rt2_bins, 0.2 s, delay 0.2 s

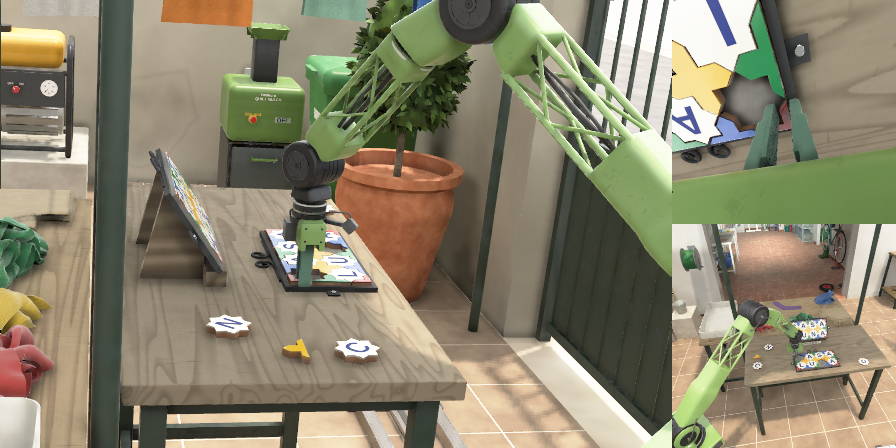R 931 -16 7, 0 0 -100, -77 64 0, 16. Base. Camera -202 1450 699, 56 -77 -29, -79 -61 9

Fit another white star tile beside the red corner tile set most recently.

0 126 128 142 128 128 128 215 128 128 128
